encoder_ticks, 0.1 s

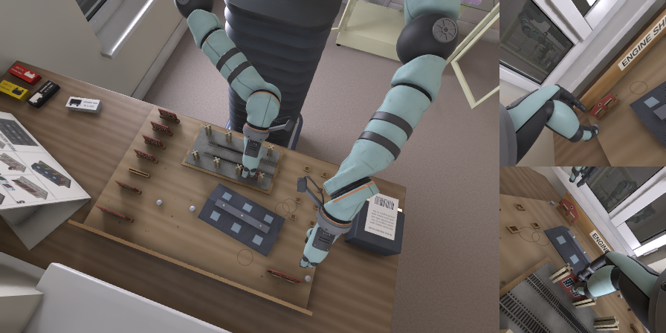R joints 47 -3 -67 51 19 -69 95, 494 70 72, 8 -3 -100, 100 5 8, 0, tips 14 33 105, 19 44 106, 3 44 105. L joints 61 29 -66 35 70 -40 37, 662 254 147, 0 0 -100, -100 0 0, 20, tips 13 -17 104, 13 -62 106, 6 -36 62. Torso joints 385. Base. Camera 770 132 758, -39 -9 -92, -33 94 4
2587,2017,1288,2628,2264,1262,3134,0,14,33,105,19,44,106,3,44,105,2740,2376,1294,2441,2848,1595,2466,20,13,-17,104,13,-62,106,6,-36,62,385,0,0,2048

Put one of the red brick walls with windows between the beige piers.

2596,2021,1272,2630,2280,1260,3144,0,14,32,105,19,45,106,3,45,105,2740,2378,1293,2445,2847,1592,2469,21,13,-16,104,13,-62,106,6,-37,62,384,0,0,2048
